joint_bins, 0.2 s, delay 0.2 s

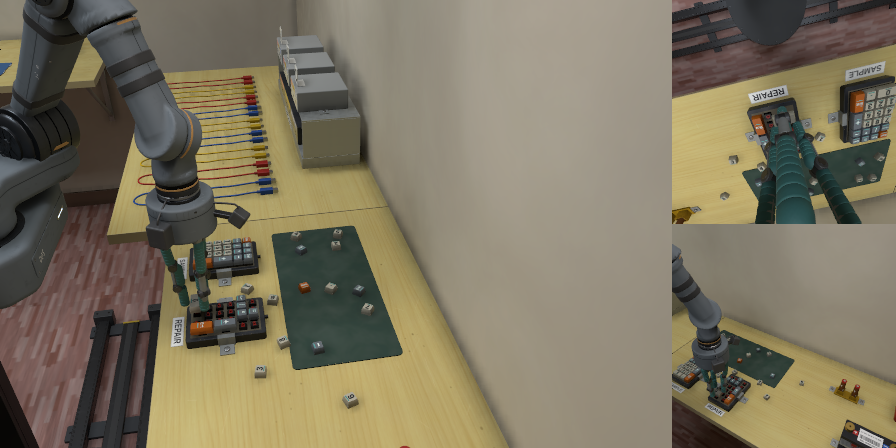R joints -53 89 25 130 -7 28 107, 383 -41 54, 0 0 -100, -50 86 0, 28. Torso joints 776. Base. Camera 486 -831 687, 14 83 -54, 98 -17 -1

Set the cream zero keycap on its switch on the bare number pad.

127 128 131 128 129 124 129 50 128 128 128 128
